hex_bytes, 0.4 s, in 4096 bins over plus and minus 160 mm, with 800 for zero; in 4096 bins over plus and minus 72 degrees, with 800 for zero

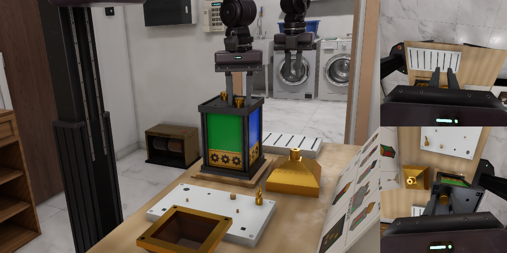R 112 191 826, 0 100 0, -97 0 23, 34. L 310 169 1054, 0 100 0, 88 0 -47, 18. Base. Camera 376, -2 29 96, 100 6 0

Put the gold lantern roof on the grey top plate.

7FF7F97607FF8017EBB108017FB7FE800800800D69800800800
